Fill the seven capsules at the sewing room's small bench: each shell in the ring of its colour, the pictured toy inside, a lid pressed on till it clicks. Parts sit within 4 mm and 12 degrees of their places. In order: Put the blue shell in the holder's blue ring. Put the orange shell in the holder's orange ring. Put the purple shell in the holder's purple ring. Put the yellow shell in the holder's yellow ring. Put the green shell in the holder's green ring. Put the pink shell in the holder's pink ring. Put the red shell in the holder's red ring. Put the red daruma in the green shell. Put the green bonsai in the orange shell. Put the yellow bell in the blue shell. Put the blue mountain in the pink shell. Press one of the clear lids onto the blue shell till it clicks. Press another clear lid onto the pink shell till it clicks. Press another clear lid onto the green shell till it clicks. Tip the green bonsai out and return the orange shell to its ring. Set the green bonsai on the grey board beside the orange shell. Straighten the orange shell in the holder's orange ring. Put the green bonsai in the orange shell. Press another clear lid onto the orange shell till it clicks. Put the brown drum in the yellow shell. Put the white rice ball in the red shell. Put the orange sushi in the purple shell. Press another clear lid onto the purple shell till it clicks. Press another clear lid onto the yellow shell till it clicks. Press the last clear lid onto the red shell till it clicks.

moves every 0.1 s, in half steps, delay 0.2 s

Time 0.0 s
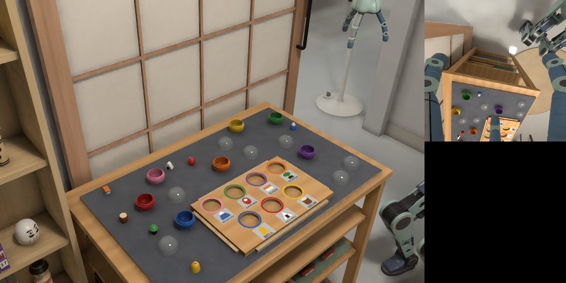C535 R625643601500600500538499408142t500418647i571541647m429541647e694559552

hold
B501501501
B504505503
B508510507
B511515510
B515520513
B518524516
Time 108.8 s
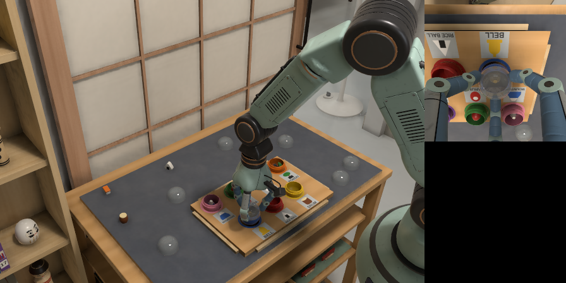C535 R525697454500600500401500484045t500469646i528515646m475515646e568567419

R500510500t500505499
R500508500i494497498m506496498
R500506500t500505499
Rm506497498
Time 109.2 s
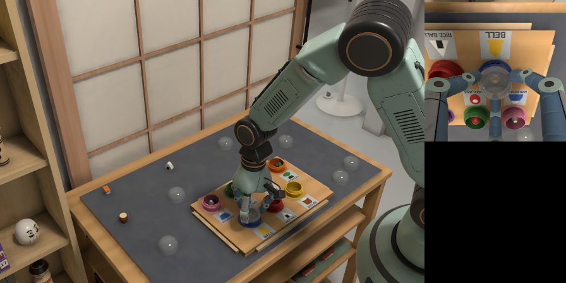C535 R525700455500600500401500484046t500468646i528515646m475515646e566568420

hold
Ri495498499
hold
Rt500504499i496498499m504498499
Rt500501500i499499500m501499500
Rt500499500i501500500m499500500
Rt500497500i503502500m497502500
Rt500495500i504503500m496503500
Rt500493500i506505500m492505500
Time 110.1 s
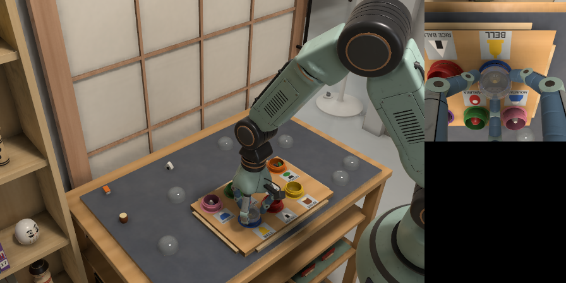C535 R525700455500600500401500484048t500467647i529515646m474515646e566568420

Rt500496499i503503500m494504500
Rt500498500
Ri500501501
hold
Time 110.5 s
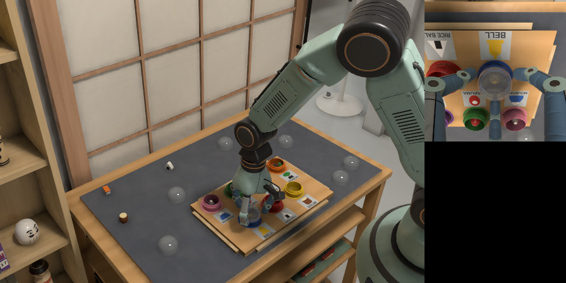C535 R525700455500600500401500484062t500460646i534519646m466519646e565569421

R500496500
R500490500
R500482500
R499468504
R498458513
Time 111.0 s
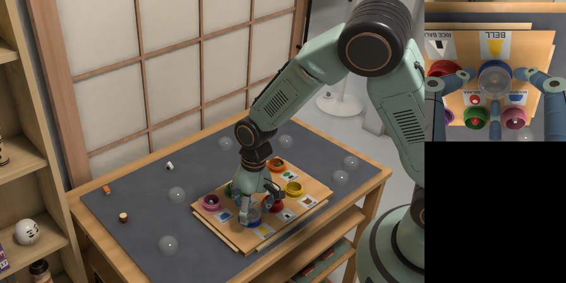C535 R525699455500600500401500484064t500460647i534520647m466520646e567568420

R496460537
R491466565
R487480585
R485492596
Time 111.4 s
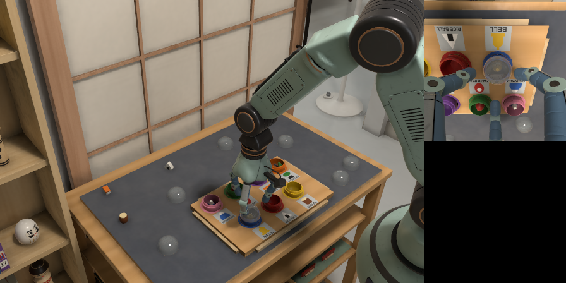C535 R524691460500600499401500484064t500460647i534520647m466520646e570566421

R485498603502500499500
R485500603
R487500602
R487500602
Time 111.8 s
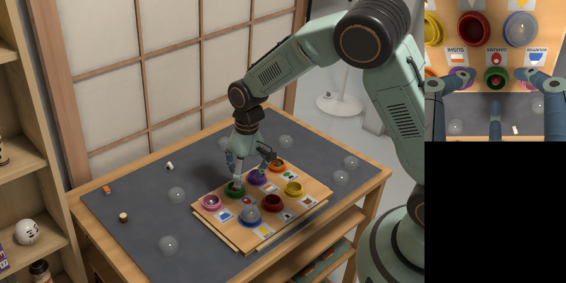C535 R521689479500600499401500484064t500460647i534520647m466520646e567570430

R486500600
R484500601
R485500603
R485502603
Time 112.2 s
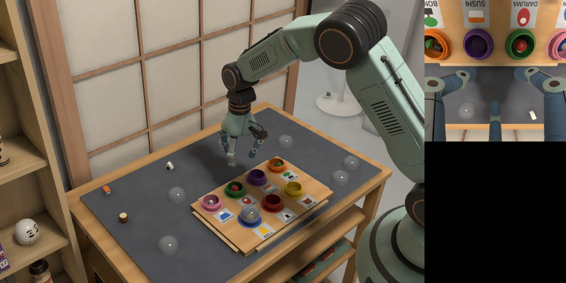C535 R518689501500600499401500484064t500460647i534520647m466520646e563577444

R486504600
R486508598
R488516587
R491524571
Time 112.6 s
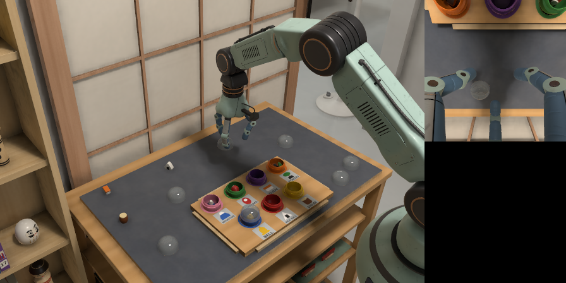C535 R515689526500600499401500484064t500460647i534520647m466520646e559593463

R491530548
R493530530
R496518514
R499506504
